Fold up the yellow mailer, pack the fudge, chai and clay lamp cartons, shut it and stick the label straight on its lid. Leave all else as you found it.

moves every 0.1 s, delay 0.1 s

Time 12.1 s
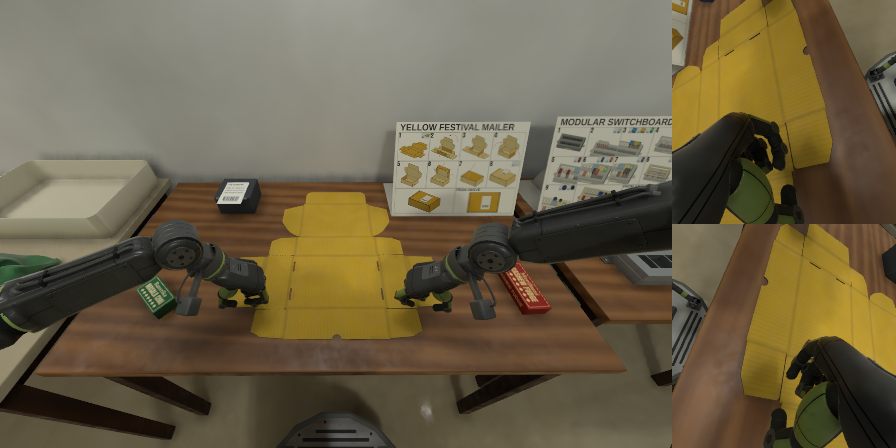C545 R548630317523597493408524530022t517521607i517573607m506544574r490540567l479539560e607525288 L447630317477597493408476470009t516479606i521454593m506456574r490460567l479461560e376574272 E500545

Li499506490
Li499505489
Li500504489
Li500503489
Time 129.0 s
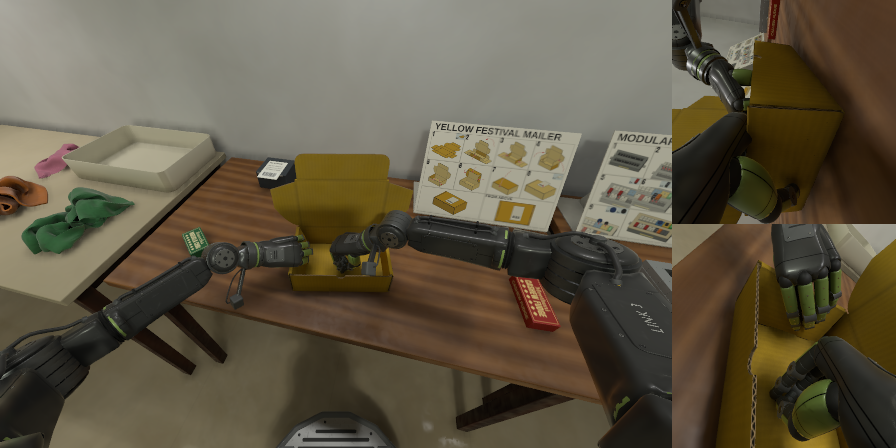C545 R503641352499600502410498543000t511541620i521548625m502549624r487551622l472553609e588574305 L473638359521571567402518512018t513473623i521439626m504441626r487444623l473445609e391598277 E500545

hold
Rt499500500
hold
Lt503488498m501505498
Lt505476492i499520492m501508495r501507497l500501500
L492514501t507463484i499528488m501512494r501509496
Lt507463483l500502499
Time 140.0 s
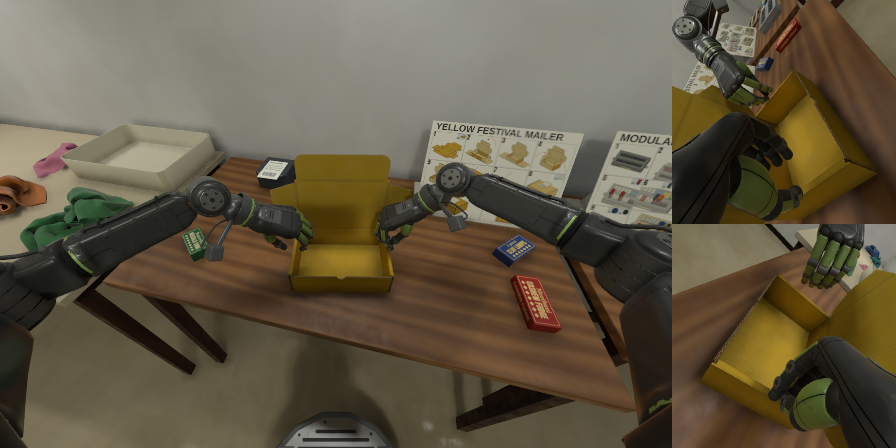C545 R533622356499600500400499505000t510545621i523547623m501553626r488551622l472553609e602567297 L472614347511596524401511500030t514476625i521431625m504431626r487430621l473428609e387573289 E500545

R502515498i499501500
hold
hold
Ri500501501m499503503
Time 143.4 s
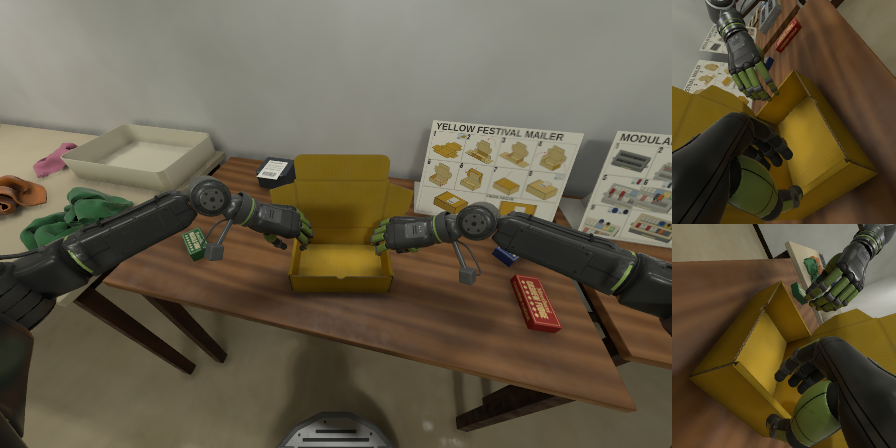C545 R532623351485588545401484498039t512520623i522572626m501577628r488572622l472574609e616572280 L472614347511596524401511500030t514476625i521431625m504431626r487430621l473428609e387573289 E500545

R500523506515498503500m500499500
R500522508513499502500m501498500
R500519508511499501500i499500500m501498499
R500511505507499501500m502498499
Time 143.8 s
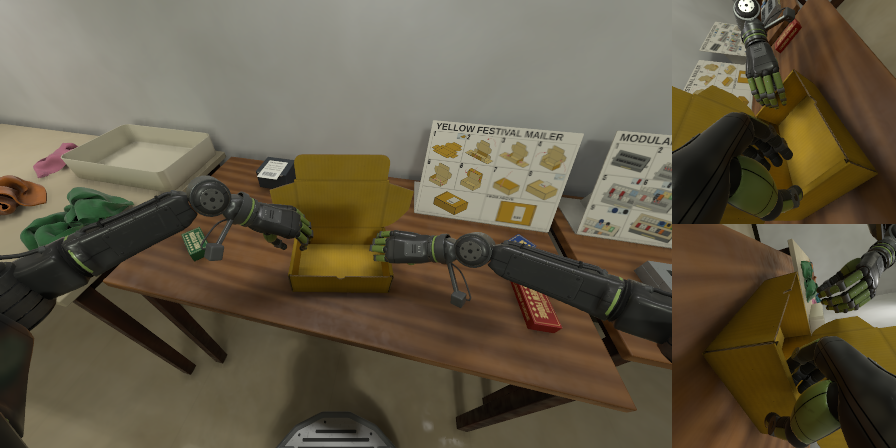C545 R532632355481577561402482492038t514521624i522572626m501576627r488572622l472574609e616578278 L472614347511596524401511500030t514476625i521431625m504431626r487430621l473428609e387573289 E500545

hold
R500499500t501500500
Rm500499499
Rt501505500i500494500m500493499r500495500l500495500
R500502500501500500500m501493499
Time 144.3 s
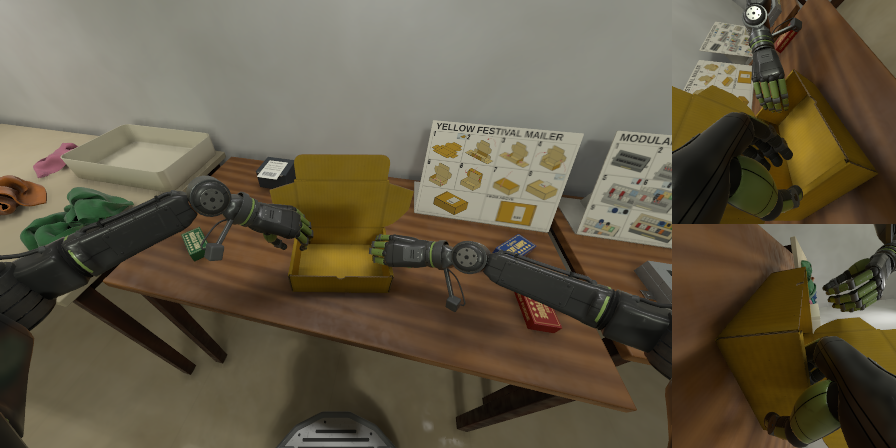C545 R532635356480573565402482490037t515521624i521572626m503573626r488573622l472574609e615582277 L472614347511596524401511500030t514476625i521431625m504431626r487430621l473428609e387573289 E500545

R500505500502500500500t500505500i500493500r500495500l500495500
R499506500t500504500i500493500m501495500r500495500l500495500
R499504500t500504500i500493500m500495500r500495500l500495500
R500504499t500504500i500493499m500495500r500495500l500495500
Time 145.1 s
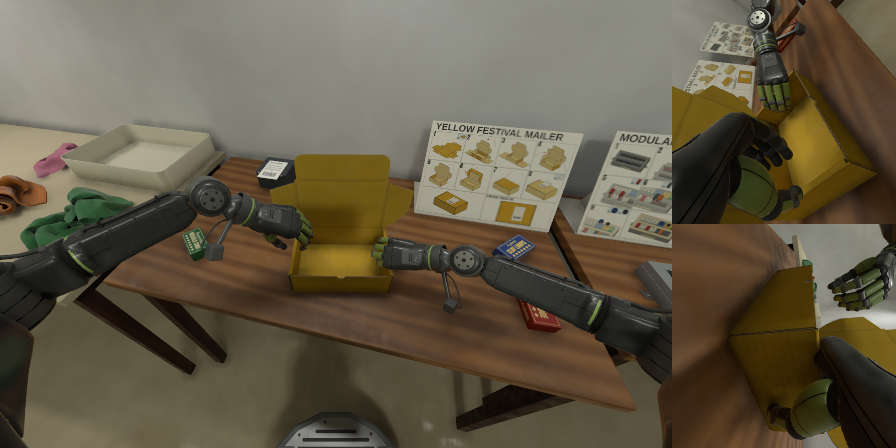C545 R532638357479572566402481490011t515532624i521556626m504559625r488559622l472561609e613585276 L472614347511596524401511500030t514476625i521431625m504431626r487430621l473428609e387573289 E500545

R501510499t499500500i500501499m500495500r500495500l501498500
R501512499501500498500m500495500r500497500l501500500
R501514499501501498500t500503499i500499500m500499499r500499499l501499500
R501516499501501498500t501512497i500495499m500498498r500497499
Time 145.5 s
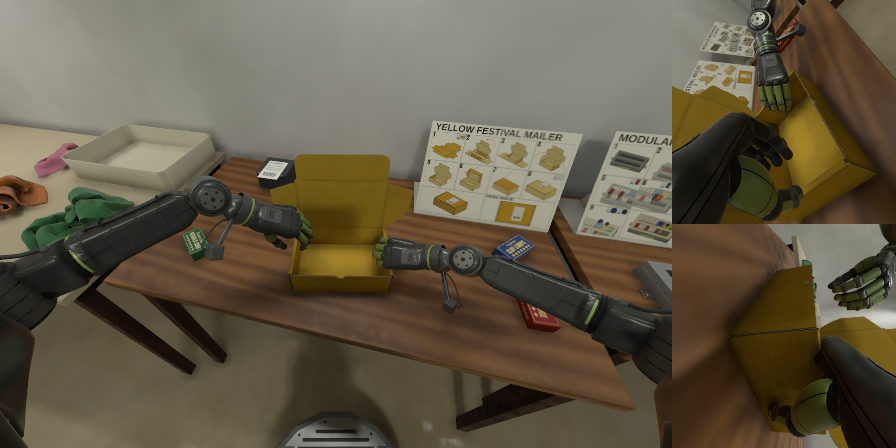C545 R532638358480573565402481490009t514532625i521556625m504555626r487556622l472560610e613585278 L472614348511596524401511500030t514476625i521431625m504431626r487430621l473428609e388573290 E500545

R501517499502501497500t502519494i499491497m500496497
R501517499502502497500t503522492i499490496m500495497r501496499l500498499
R501517499502502497500e499499503
Rr501495498
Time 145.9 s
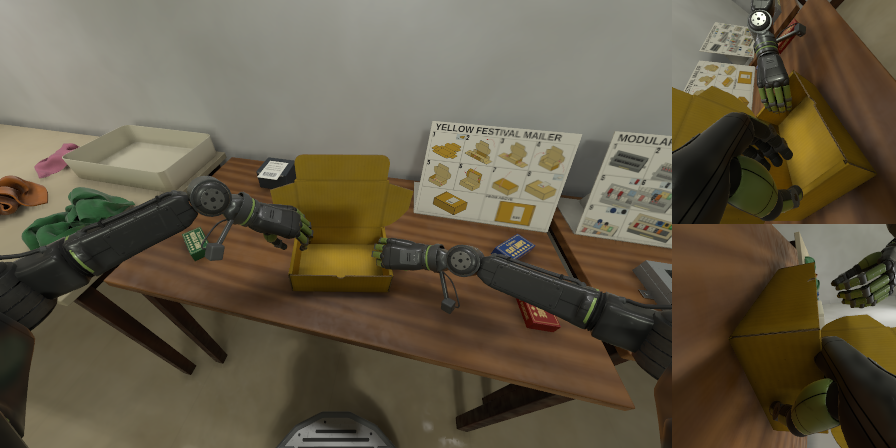C545 R532639358482574565402483493005t513535624i521554625m504555625r487557622l472560610e613583280 L472614348511596525401511500030t514476625i521431625m504431626r487430621l473428609e388573290 E500545

R500517499502501497500
Rr500496498
R501517499503501498500
hold
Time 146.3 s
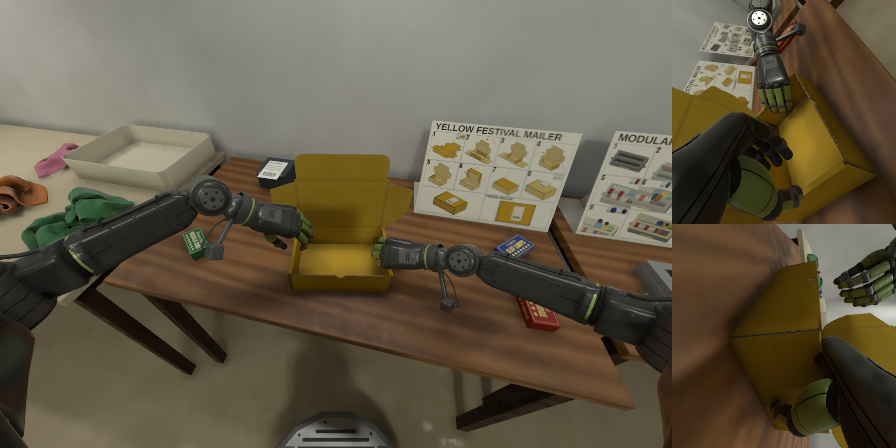C545 R532639358483574565402484493005t513535624i521554625m504555625r487557622l472560609e613581280 L472614348511596525401511500030t514476625i521431625m504431626r487430621l473428609e387573290 E500545

hold
Rt502510497i500495498m500497499r500498499l500499500
Rt500501500i500500501m500499500r501500500l500500501
Rt500498500i500502500m500502500r500502500l500502500
R501517499t500496500i500504500m500504500r500504500l500503500
Rt501490500i500514500m500510500r500511500l500508499
Rt502483500i500519500m500515500r500515499l499514500
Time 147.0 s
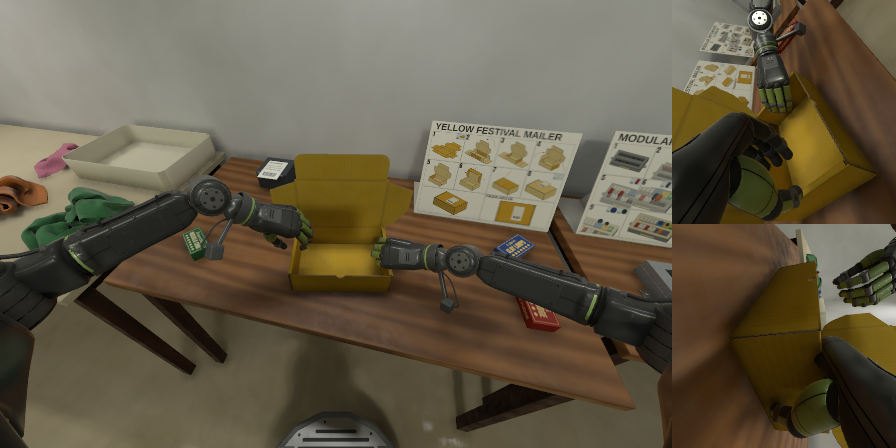C545 R531639358483574565402483493010t513532624i521556625m503557625r487559622l472561610e613582280 L472614348511596525401511500030t514476625i521431625m504431626r487430621l473428609e387573290 E500545

Rt502489500i500515500m500514500r500513499l499513500
Rl500509500
Rm501504500
Rl501501500
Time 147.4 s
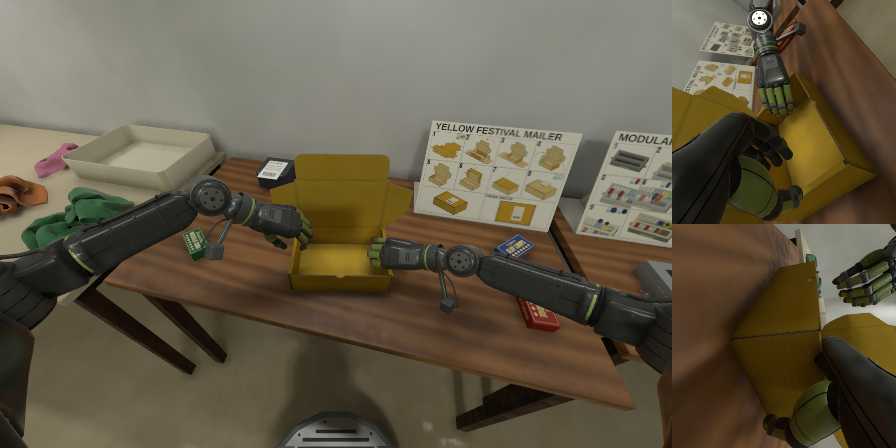C545 R531639358483575564402483493040t515519624i521574625m503573625r487574621l471576609e613582280 L472614348511596525401511500030t514476625i521431625m504431626r487430621l473428609e387573290 E500545

hold
hold
R501512499
R501504499504500498500
R501496498503499500500
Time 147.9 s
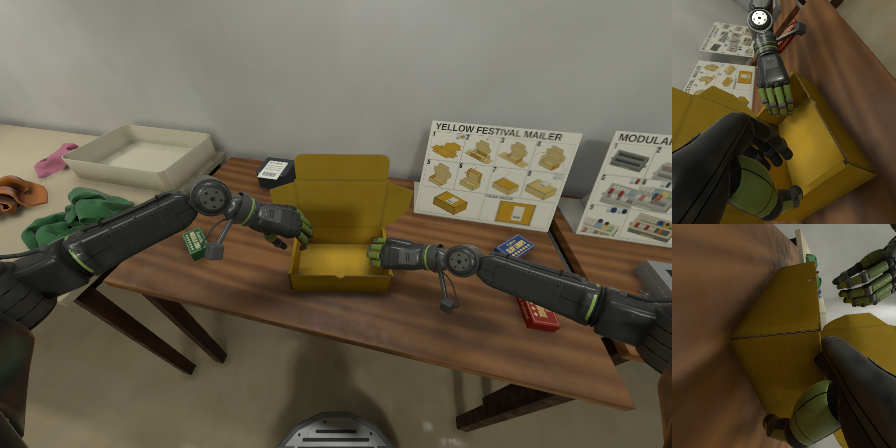C545 R531639357483575564402484493041t515519624i521574625m504574625r487575621l473577609e613581279 L472614348511596524401511500030t514476625i521431625m504431626r487430621l473428609e387573290 E500545

R502488496502498501500
R502481493498499501500
R501476489492499501500
R500475487487500501500
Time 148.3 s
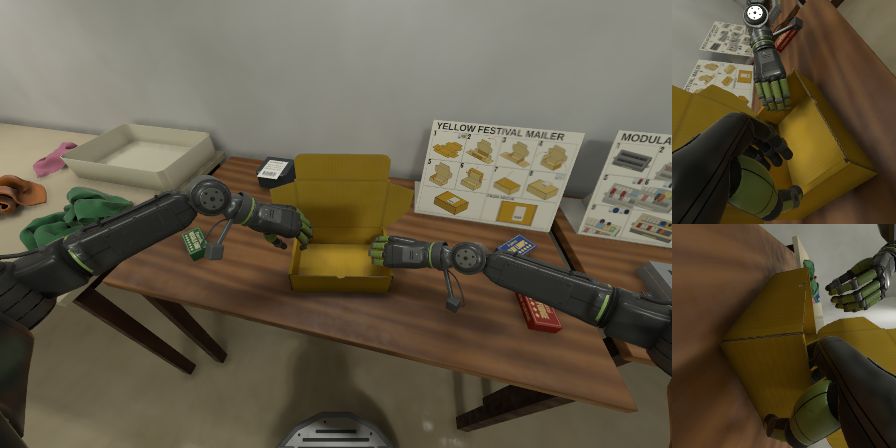C545 R532633355481577561402482492041t515519624i521574625m504574625r487575621l473577609e616578277 L472614347511596524401511500030t514476625i521431625m504431626r487430621l473428609e387573289 E500545

R499475487484500500500e503479507
R499475489484501498500
R499474492484502496500
R500474492484502495500
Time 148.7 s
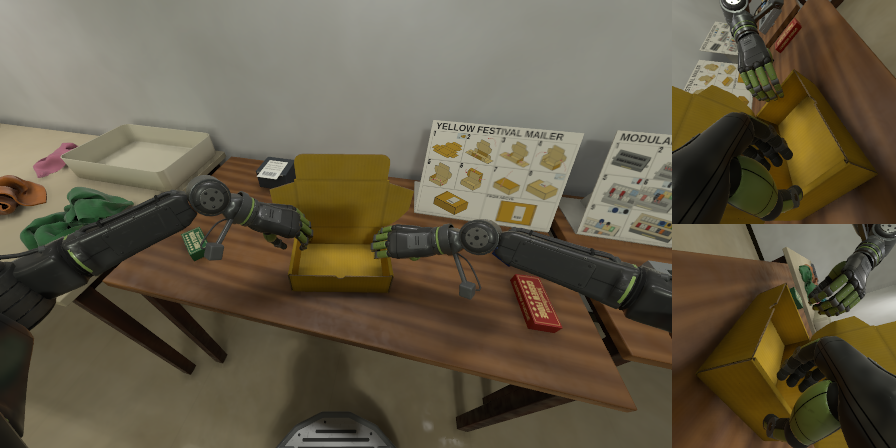C545 R532624350481587545402481496041t515519624i521574625m504574625r487575621l473577609e617571279 L472614347511596524401511500030t514476625i521431625m504431626r487430621l473428609e387573289 E500545

R500474492485502494500
R500480494489502495500
R499490497494501498500
hold
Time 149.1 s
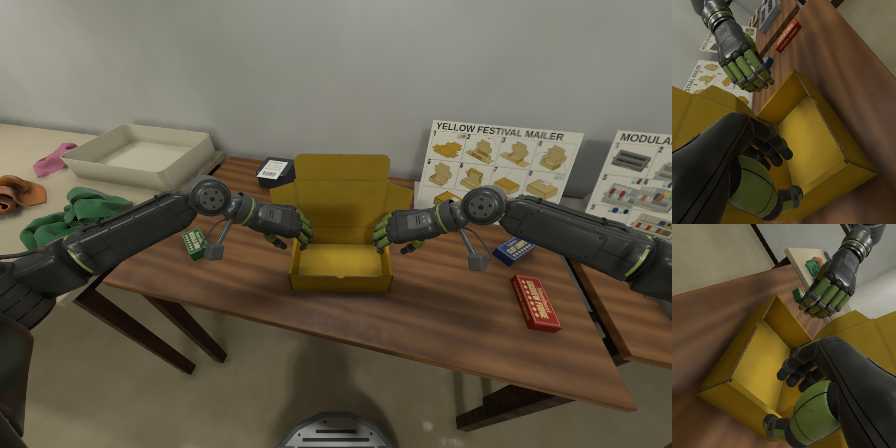C545 R532614346490596525401489503041t515519624i521574625m504574625r487575621l473577609e615564284 L472614347511596524401511500030t514476625i521431625m504431626r487430621l473428609e387573289 E500545

R500499499
hold
R514499496499500499500t500488500i500512500m500512500r501512500l500512500
R539499490497501498500t500481500i500520500m500520500r501518501l500518498
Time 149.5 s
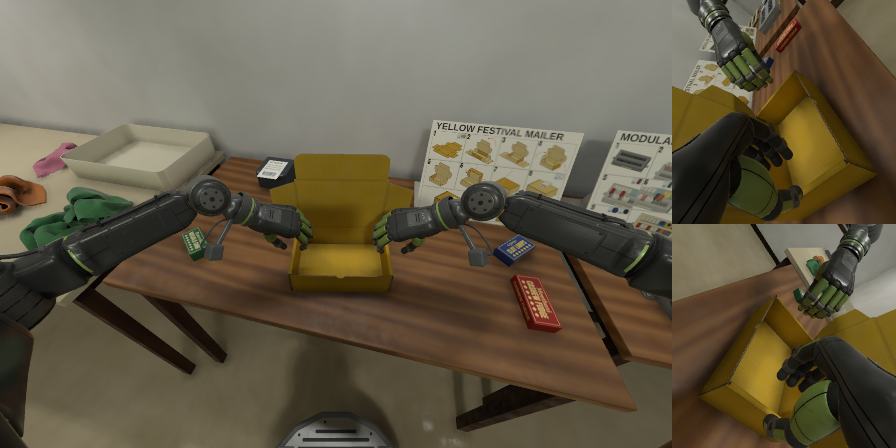C545 R532614346490596524401489503041t515519624i521574625m504574625r487575621l473577609e615564284 L472614347511596524401511500030t514476625i521431625m504431626r487430621l473428609e387573289 E500545

R558498486496503498500r500518500
R563497484495503499500t500490500r500510500l500507497e522489464
R563498484495503499500
R561498485495503498500
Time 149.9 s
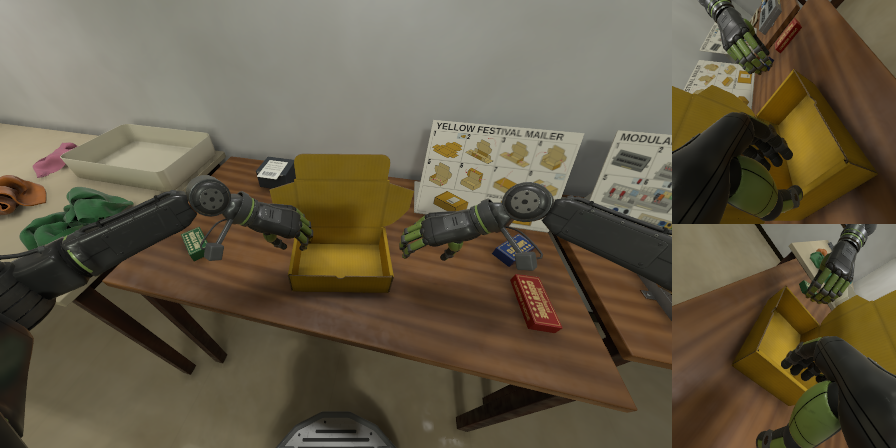C545 R557613340492598518401491507079t515500624i521594625m504594625r487594622l473593608e625560268 L472614347511596524401511500030t514476625i521431625m504431626r487430621l473428609e387573289 E500545

R561499485494503497500
R562498485494503498500
R562498485494503498500
R561498485495503498500
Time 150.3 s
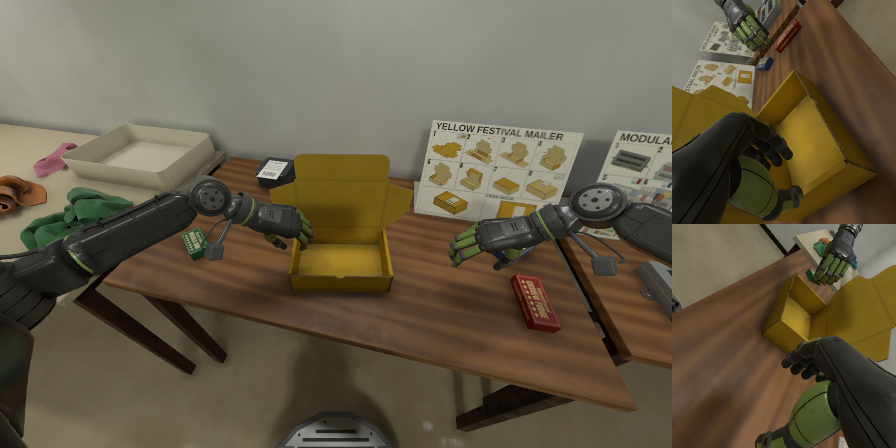C545 R581613334495599511401494512080t515499625i521594625m504594625r488595622l473592608e629558258 L472614347511596524401511500030t514476625i521431625m504431626r487430621l473428609e387573289 E500545

R561498485495503497500
R561498485494503497500
R553508486495503498500
R540526490496502498500
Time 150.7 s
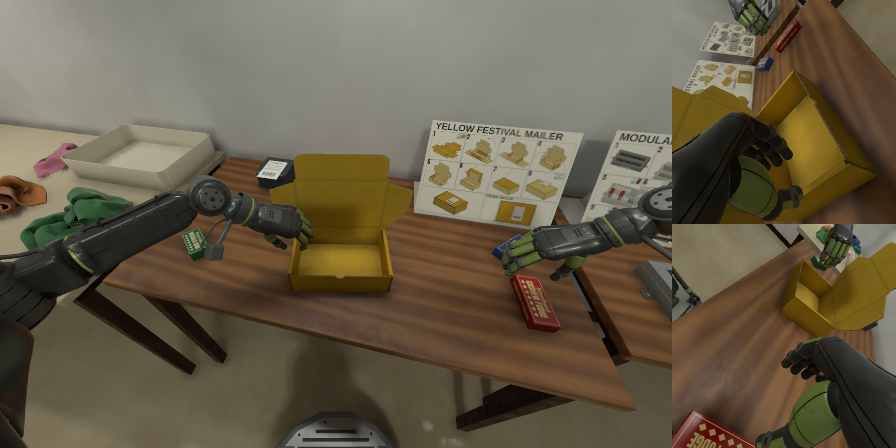C545 R611613327498600503402498517080t515499625i521594625m504594625r488595622l473592608e630556251 L472614347511596524401511500030t514476625i521431625m504431626r487430621l473428609e387573289 E500545

R523528494
R508515497499500499500
hold
hold
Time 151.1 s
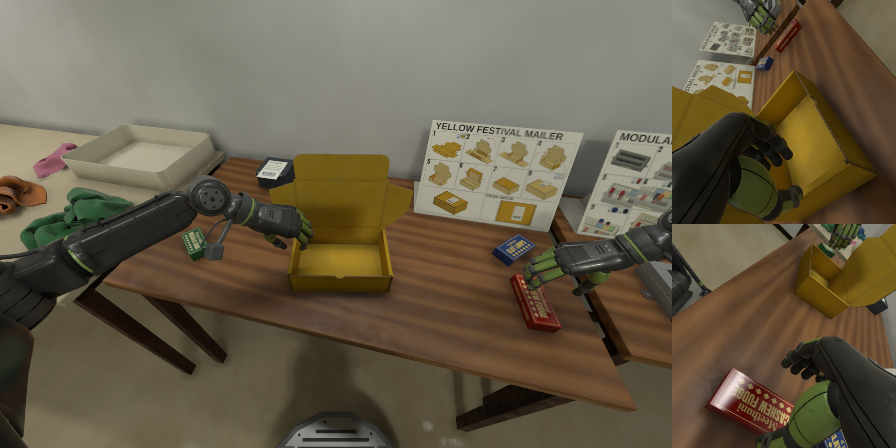C545 R620622324499600500402499518080t515499625i521594625m504594625r488595622l473592608e630558253 L472614347511596524401511500030t514476625i521431625m504431626r487430621l473428609e387573289 E500545

hold
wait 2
R499498500
hold
hold
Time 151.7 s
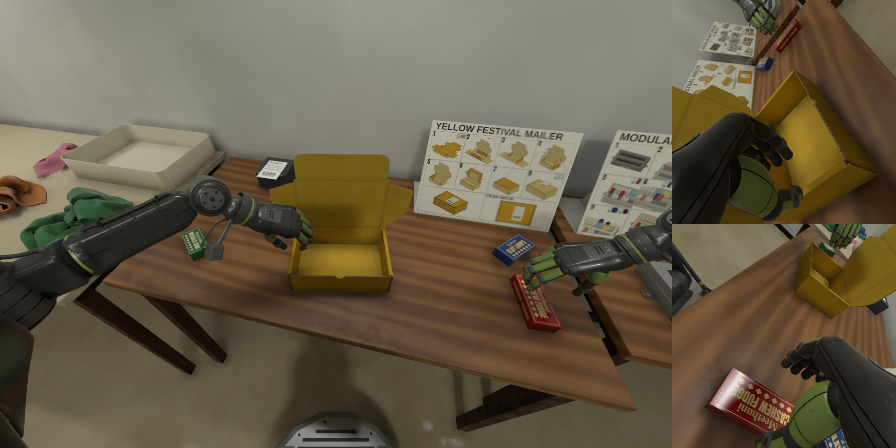C545 R620622324500600500402500518080t515499625i521594625m504594625r488595622l473592608e630558253 L472614347511596524401511500030t514476625i521431625m504431626r487430621l473428609e387573289 E500545

hold
R499512500t500504500i500494500m500495500r500496500l499498501
R500526500e498504509
R500529500t500504500m500495500r500495500
R500525500t500504500i500498500m500497500r500496500
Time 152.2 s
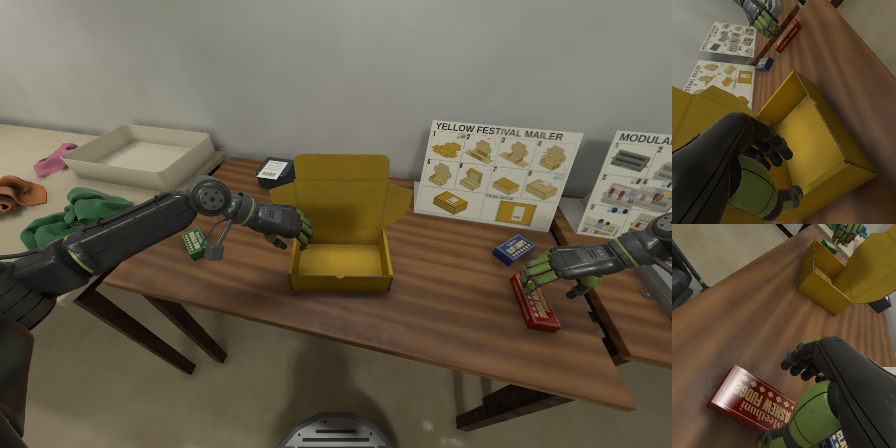C545 R620629325500600500402500518072t515503625i521589625m504590625r488591622l472590609e629560255 L472614347511596524401511500030t514476625i521431625m504431626r487430621l473428609e387573289 E500545

R499524499t500505500i500496500
R500521498t501518500i500490500m500495500
R499512499t500505500i500497500m500498500
R499503499t500497500i500503500m500501500
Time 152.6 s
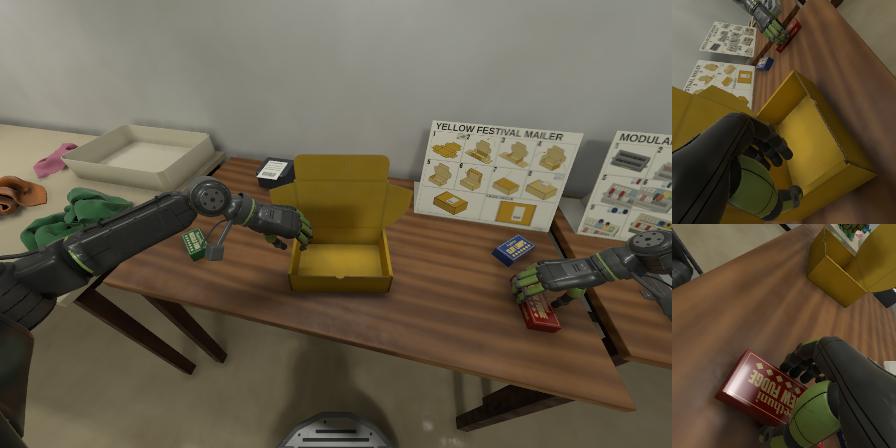C545 R620640325500600500402500518057t515513625i521583625m504586625r488588622l472590609e628563258 L472614347511596524401511500030t514476625i521431625m504431626r487430621l473428609e387573289 E500545

Rt500492499i500505500m500502500
hold
Rt500504500i500495500m500495500r500495500l500496500
Ri500495500
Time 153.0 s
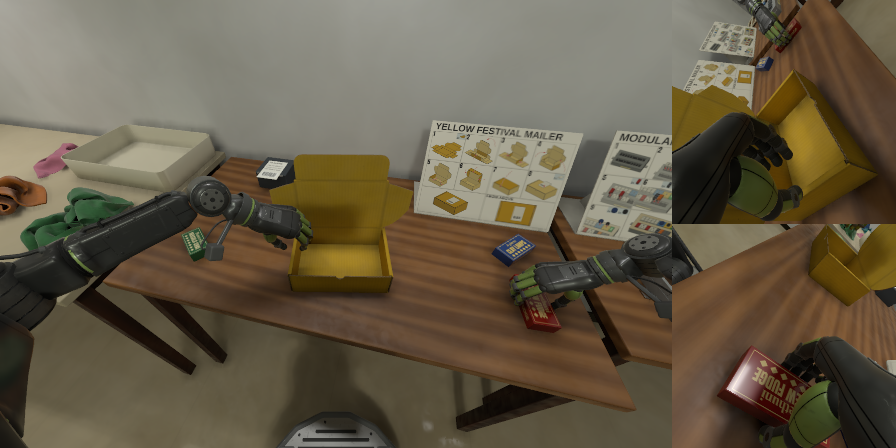C545 R620640325500600500402500518067t515506624i521588625m504587625r488588622l472590609e628563258 L472614347511596524401511500030t514476625i521431625m504431626r487430621l473428609e387573289 E500545

Rt500506500i500495500m500495500r500495500l500496500
Rt500505500i500495500m499500500r500495500l500495500
Rt500499500i500495500m500501500r500495500l500495500
Rt500501500i500499500m500499500r500498500l500495500
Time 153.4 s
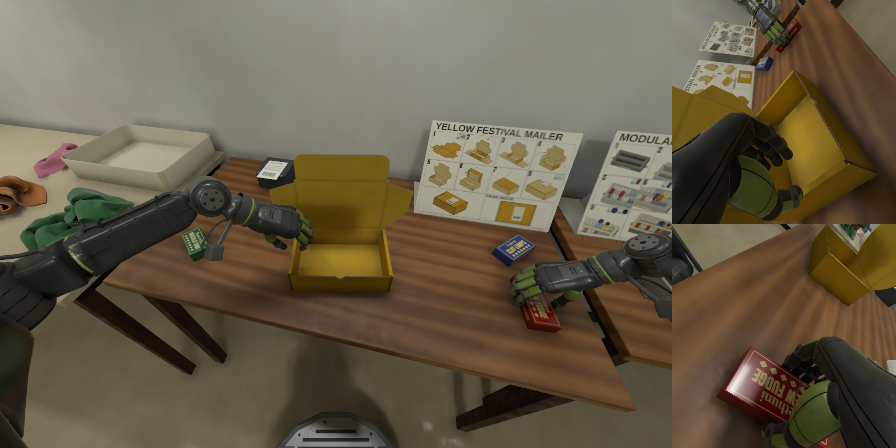C545 R620640325500600500402500518056t515511624i521582625m504583625r488582622l472585609e628563258 L472614347511596524401511500030t514476625i521431625m504431626r487430621l473428609e387573289 E500545

Rt500508500i500498500m500497500l500497500
Rt500515499i500496500m500496500r500499500
Rt500516498i500494499m500496499
R499499499t500516498i500492499m500495499
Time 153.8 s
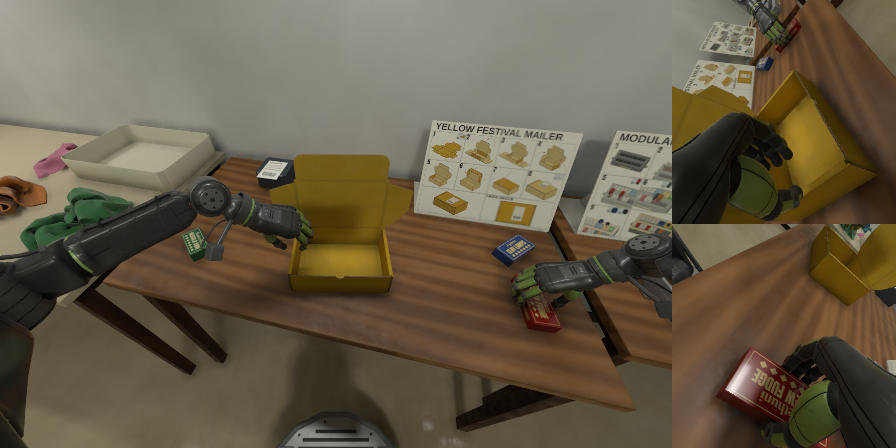C545 R621640325500600500402500518054t516513625i521581626m504582625r488581622l472580609e628563258 L472614347511596524401511500030t514476625i521431625m504431626r487430621l473428609e387573289 E500545

Ri500491499
hold
R499498499t499514498r500498499l500498500
R499495499
R500490499
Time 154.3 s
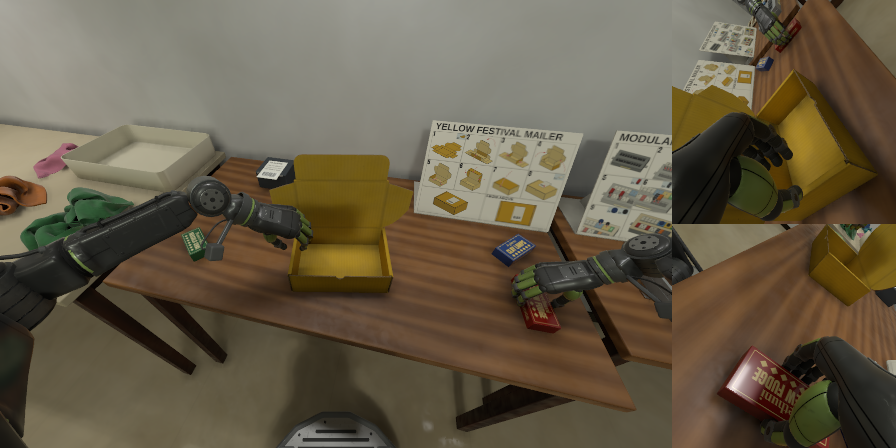C545 R620640325500600500402500518052t516513624i521581625m504581625r487581621l472580609e628563257 L472614347511596524401511500030t514476625i521431625m504431626r487430621l473428609e387573289 E500545

R499481499
R499472499
R499461500
R499457499
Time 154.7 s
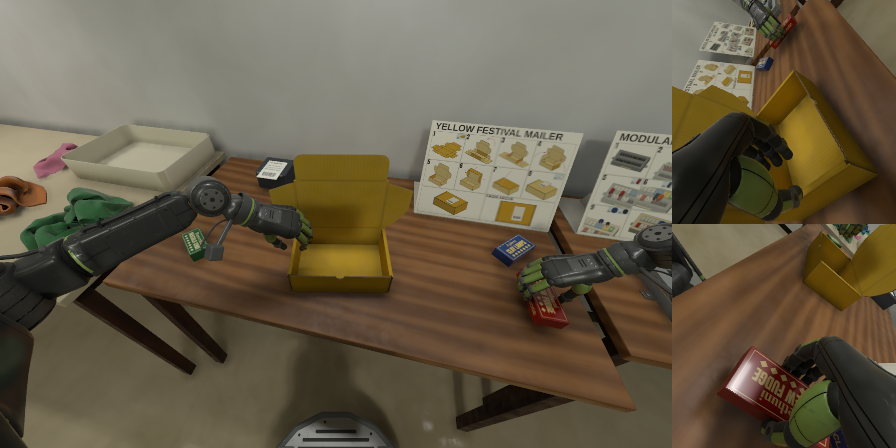C545 R621629325500600500402500518052t516513624i521580625m504581625r487581621l472579609e629559254 L472614347511596524401511500030t514476625i521431625m504431626r487430621l473428609e387573289 E500545

R499471499
hold
R499498500
hold
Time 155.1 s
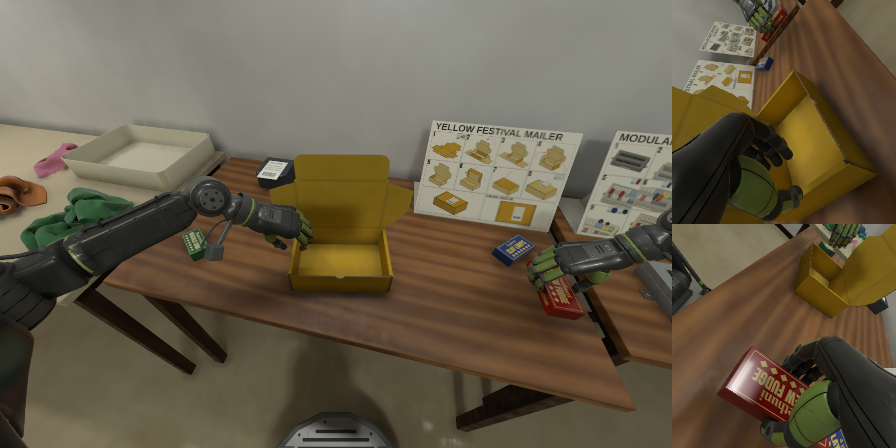C545 R621622325500600500402500518052t516513624i521580625m504581625r487581621l472579609e630558253 L472614347511596524401511500030t514476625i521431625m504431626r487430621l473428609e387573289 E500545

R494498500 L496498498500499500500
R473495504500499500500 L484493491497492500500
R450493509500498500500 L471488485494484500500
R437492512t498515498l501498500 L464486482493480500500
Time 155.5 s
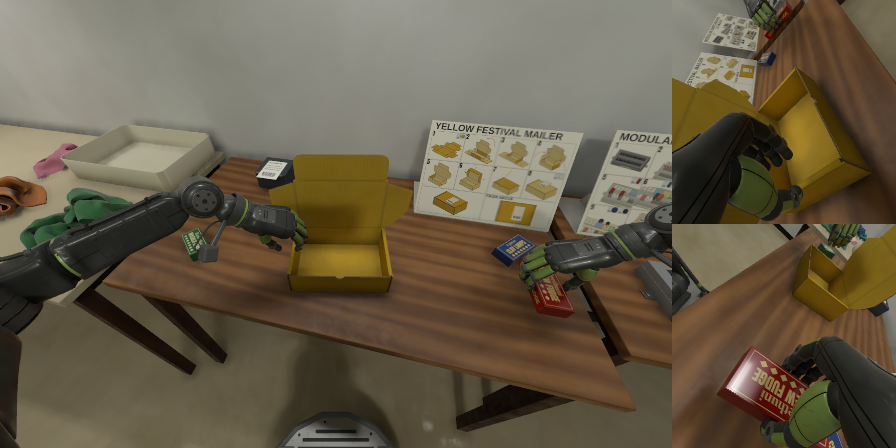C545 R609621327500600500401500517052t516513624i521580625m504581625r487581621l472579609e629558254 L465612344508597521401510488030t514476625i521431625m504431626r487430621l473428609e381571284 E500545

R436492512501498500500e496502516 L464486481493479500500
R438492512e495500519 L465486481493480500500
R439493512500498500500 L466485482493480500500
R439493511 L466486482492480500500
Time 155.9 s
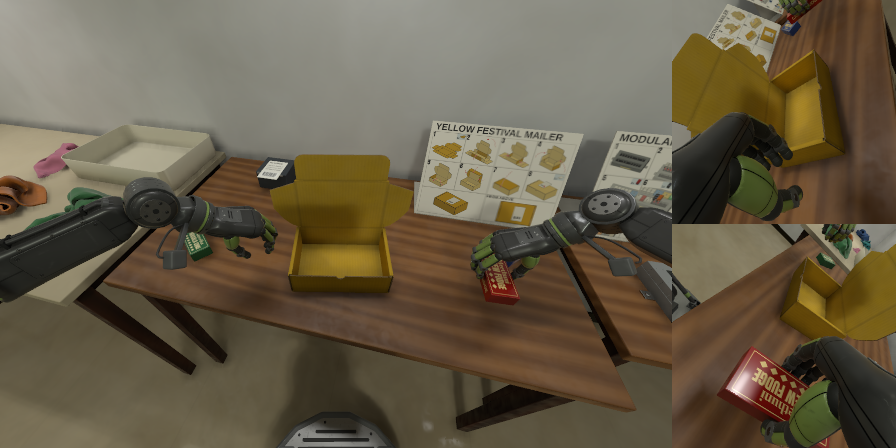C545 R586619332500600500401500515052t515513624i521580625m504581625r487581621l473579609e628558259 L452607337503599513408508461030t514476625i521431625m504431626r487430621l473428609e374565274 E500545

R438492512500498501500 L465485482493480500500
R439492512 L464486481493480500500
R438493512501498501500e481504535 L467487482493481500500
R439493511501498500500e477500538 L480492489495488500500
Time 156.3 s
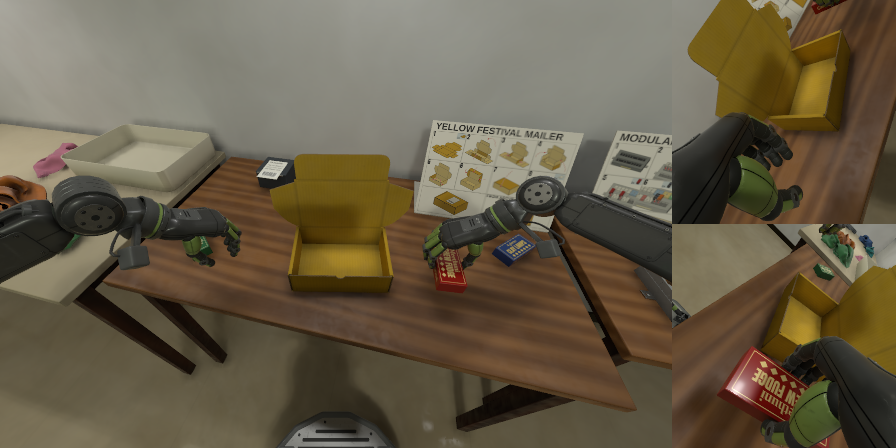C545 R556616339500600500401500512052t515513624i521580625m504581625r487581621l473579609e621562277 L436601328500600502427501432030t514476625i521431625m504431626r487430621l473428609e366558257 E500545

R439493512
R440493512500499501500 L500499499
R439492512500498501500
R439492512501498500500e462498536
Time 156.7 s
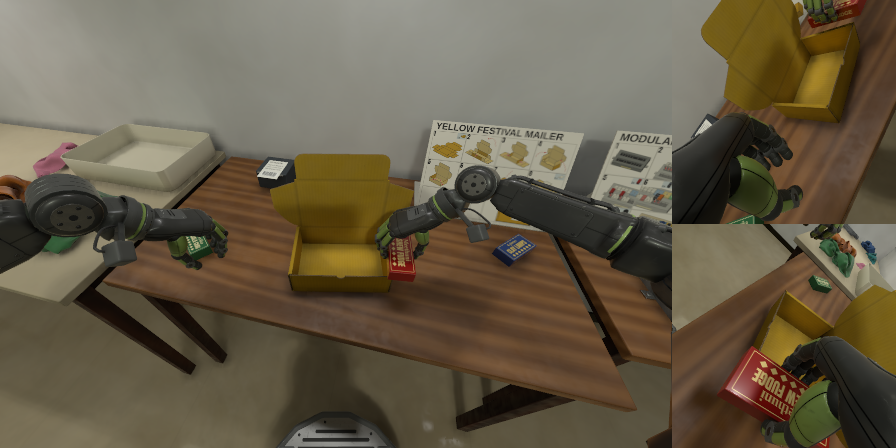C545 R529613344500600499400500509052t515513624i521580625m504581625r487581621l473579609e607562293 L434600327500600500429500430030t514476625i521431625m504431626r487430621l473428609e366557255 E500545

R439492512501498500500e458497534
R440493511e455498531
R441495511500498501500e452498528
R447503511
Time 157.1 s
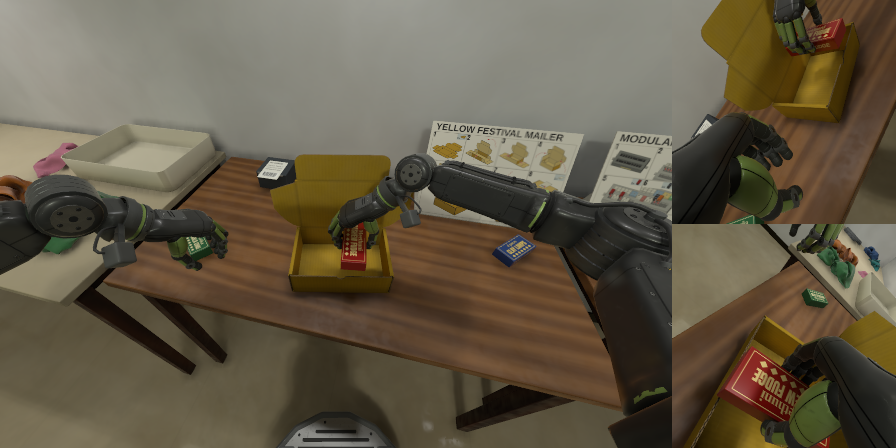C545 R506612349501600499400501507052t515513624i521580625m504581625r487581621l473579609e593561304 L434600327500600500429500430030t514476625i521431625m504431626r487430621l473428609e366557255 E500545

R456511510501499501500
R475524507
R492533504
R502535502
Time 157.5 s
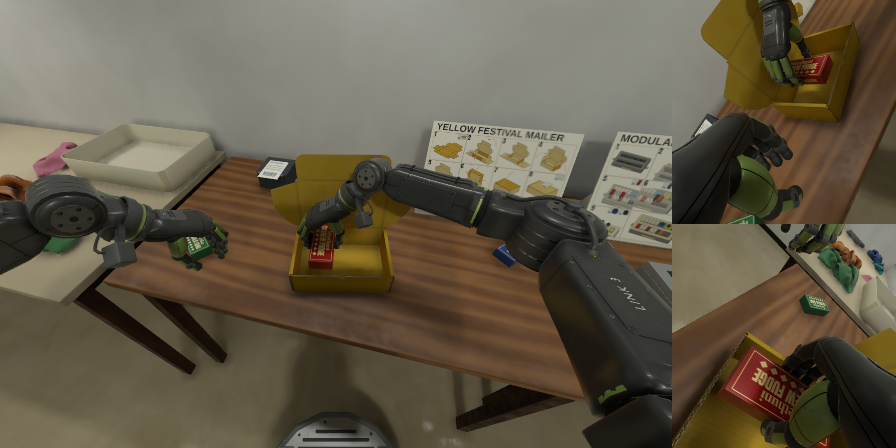C545 R490622353500600500400500505052t515513624i521580625m504581625r487581621l473579609e576567311 L434600327500600500429500430030t514476625i521431625m504431626r487430621l473428609e367557255 E500545

R502532501e494517498
R501529501e493513499
R501525501
R501518500
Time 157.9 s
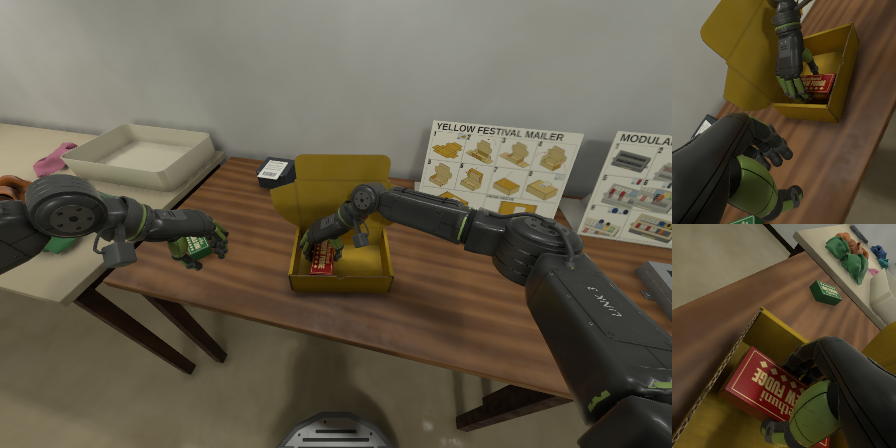C545 R490635354500600500400500505052t515513624i521580625m504581625r487581621l473579609e573574310 L434600327500600500429500430030t514476625i521431625m504431626r487430621l473428609e367557255 E500545

R501512499
R501505499
Ri500493499r501499500l499499500
R501498499
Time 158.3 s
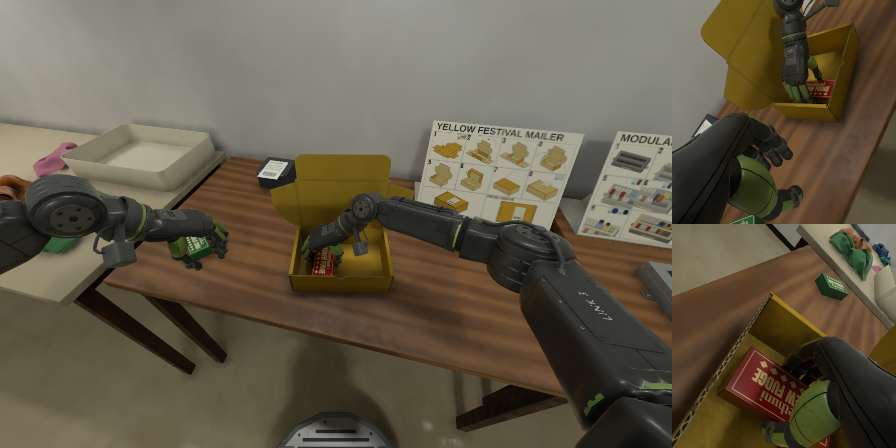C545 R490639354500600500400500505052t515513624i521580625m504581625r487581621l473579609e572576310 L434600327500600500429500430030t514476625i521431625m504431626r487430621l473428609e367557255 E500545

hold
hold
Rl501498500
R502498499
R503498499
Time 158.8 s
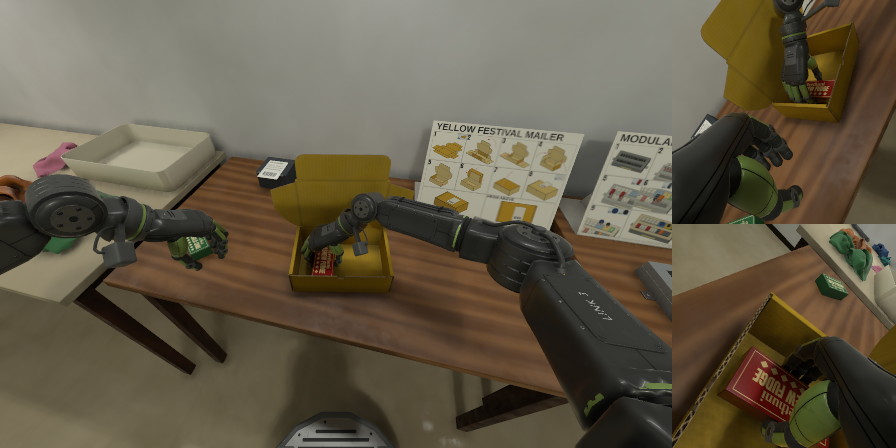C545 R490639354500600500400500505052t515513624i521580625m504581625r488581621l472579609e572576310 L434600327500600500429500430030t514476625i521431625m504431626r487430621l473428609e367557255 E500545

hold
hold
hold
Rt500508499i500496500m500498500r500499500l500499500 L480504513500502500500t501511500i500488500m500488500r500488500l500489500
Rt499500500i500499500m500499500r500500501l499500500 L459510526500503500500t501523500i500477500m500478500r500477500l500481499
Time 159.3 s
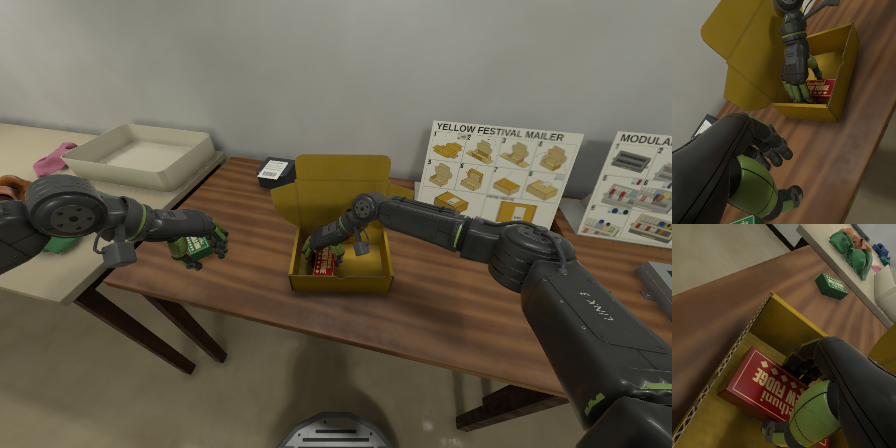C545 R491639354500600500400500505052t515513624i521580625m504581625r488581621l472579609e573576310 L434600327500600500428500430031t515476625i521430625m504430626r487430621l473428609e366557255 E500545

R500499499t500498500i500502500m500502500r500502500l500502500 L450513532500504500500i500479500m500479500r500479500l500482498
R500498499t500496500i500504500m500504500r500505500l500505500 L450513532500504500500m500487499
R501493499t500491500i500510500m500510500r500509500l500512499 L451513531500504501500
R502486499t500491500m500508500l501509500 L452513531501504501500
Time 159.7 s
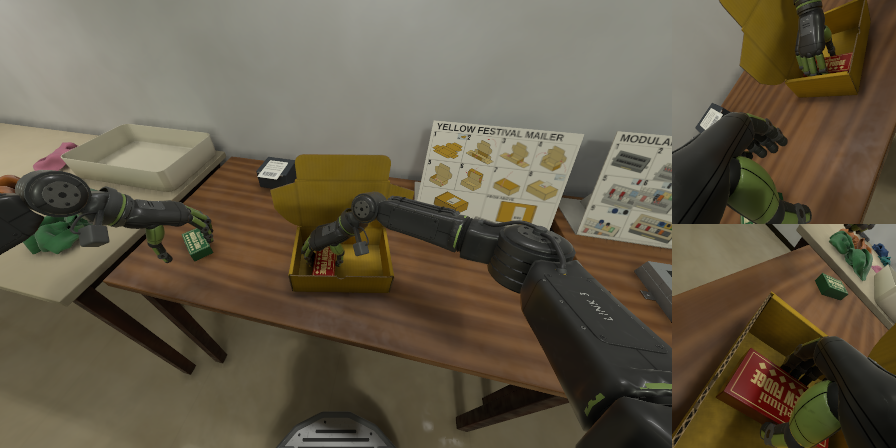C545 R491638354500600500400500505059t515509624i521583625m504584625r488584622l472583609e573575310 L412606342501600499425500434075t515498625i521408626m504408625r487407621l473408608e368560259 E500545

R502475499t500494500i500505500l501504500 L452513531501504500500e510508527
R501465499t500499500r499502500 L455512529500503500500e512506529
R501457499l500502499 L472506518
R505455497500501500500l499502499e508475503
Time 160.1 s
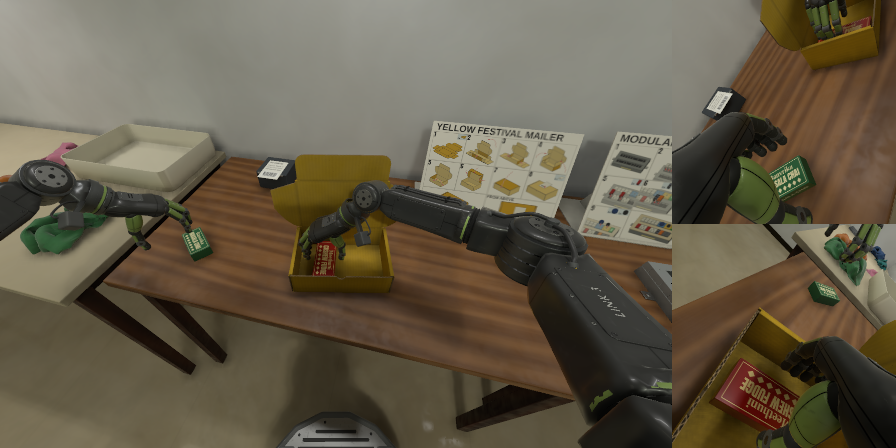C545 R491626354500600500400500505073t515502624i521590625m504590625r488591622l473589609e576568311 L392612355501600499422500438077t515499624i521408626m504407625r487407621l473408608e372562269 E500545

R525464489500506500500l499503499e529476494 L500497499501500501500
R547479481500513500500e550483482
R558486478500516500500
R558486477499516500500
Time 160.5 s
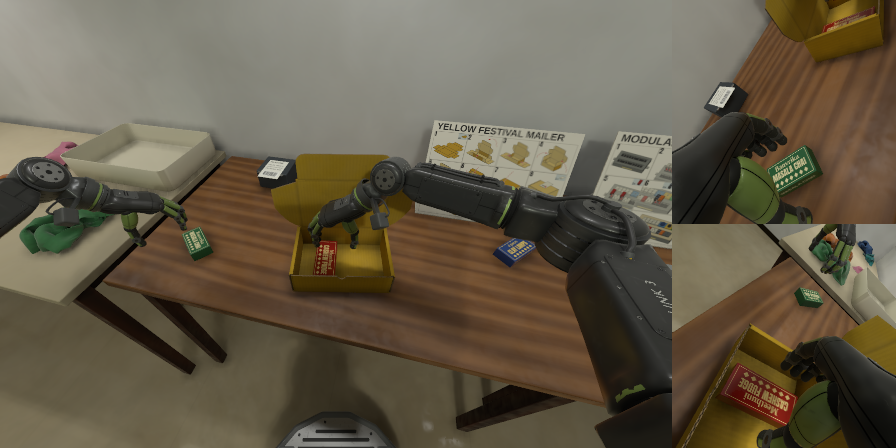C545 R504613349500600501402500518073t515503624i521590625m504590625r487591622l472593608e595560304 L391612355501600500421500438077t515499624i521408626m504407625r487407621l473408608e372562269 E500545

R557487477499516500500
R556487478500516500500
R556487478500516500500e542488455
R557487478499516499500
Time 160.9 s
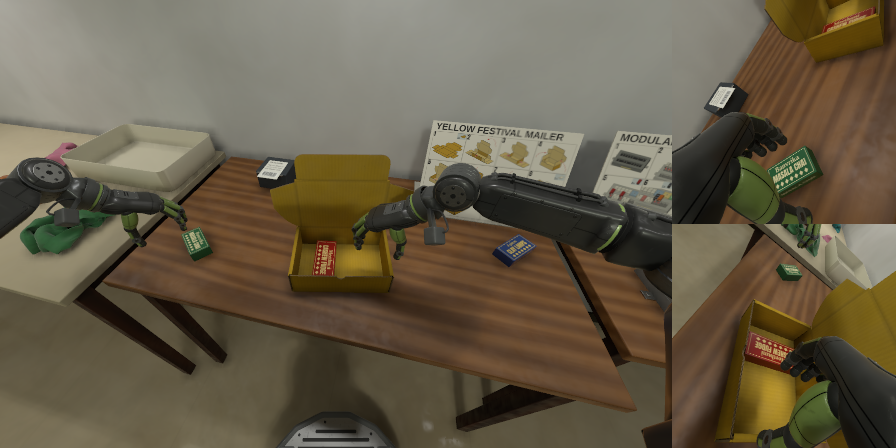C545 R525609341499600501408499539073t515503624i521590625m504590625r487591622l472593608e611557290 L391612356500600500422500438077t515499624i521408626m504407625r487407621l473408608e372562269 E500545

R557487478499516499500
R557487478499516500500
R558487478500516500500
R553488479500515499500
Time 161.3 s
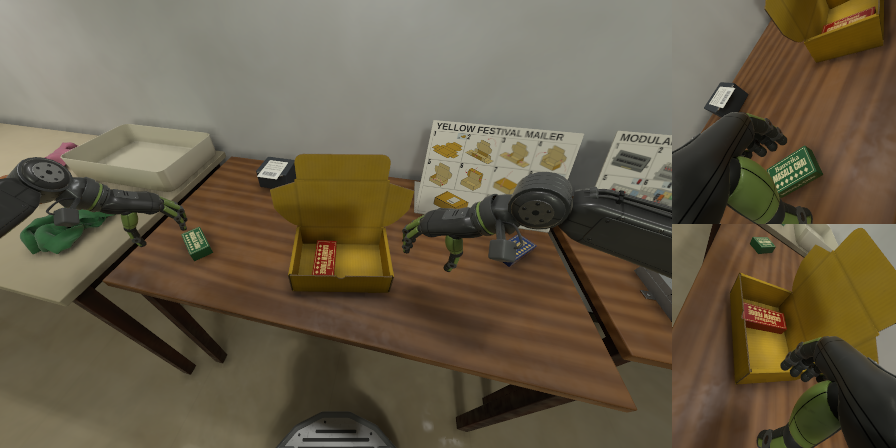C545 R553602330499600500422499563073t515503624i521590625m504590625r487591622l472593608e629553260 L391612356500600500422500438077t515499624i521408626m504407625r487407621l473408608e372562269 E500545

R532492487499509500500
R511497495499503500500
hold
hold
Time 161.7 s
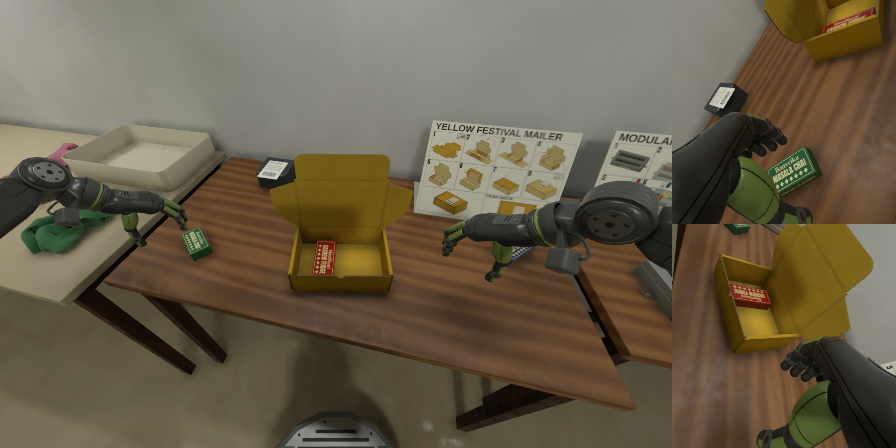C545 R565600326500600500430500571073t515503624i521590625m504590625r487591622l472593608e631552252 L390612356500600500422500438077t515499624i521408626m504407625r487407621l473408608e372562270 E500545

hold
hold
L500498498
R500499499 L499498499
